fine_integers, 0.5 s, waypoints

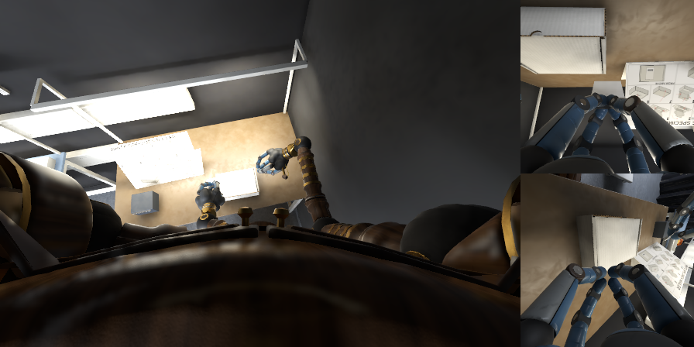R 501 9 148, -15 69 -71, 58 64 50, 12, tips 0 -16 179, 16 0 179, 0 16 179, -15 0 178. L 378 258 190, 74 17 -64, -60 59 -54, 1, tips 0 9 180, 10 -1 180, -1 -12 179, -13 0 178. Base. Head 2 69. Camera 90 0 1130, 36 1 -93, 3 -100 0
50095,897,14811,-7340,-25041,-9463,1169,0,-1562,17852,1576,-45,17874,3,1567,17909,-1504,-15,17847,37767,25828,18953,-11056,20030,-2885,135,0,925,18011,1034,-130,17965,-124,-1171,17884,-1339,9,17823,0,0,0,282,11985

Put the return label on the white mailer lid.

50083,876,14854,-7335,-25034,-9471,1184,0,-1577,17857,1614,-44,17893,2,1577,17829,-1541,-3,17866,42240,12021,19111,-10932,20083,-3027,0,0,-20,17510,-120,-21,17312,-11,-43,17199,-768,203,17527,-1,-1,2,256,11979
